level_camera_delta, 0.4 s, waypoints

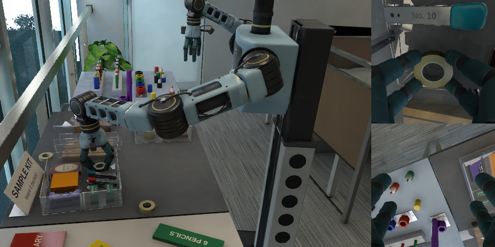R 45 390 1547, 0 100 0, -21 0 -98, 90, tips 19 -53 131, 19 53 131, -19 53 131, -19 -53 131. L -258 629 1000, 13 99 3, -96 14 -24, 23, tips 19 19 130, 19 -20 131, -19 -20 131, -19 22 131. Base. Camera 1451, 2 42 91, 100 -4 0

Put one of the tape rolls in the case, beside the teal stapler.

Rt500500500m500500500r500499500 L500501500500500500502t500502500i500498500m500498500r500502500 B500500500
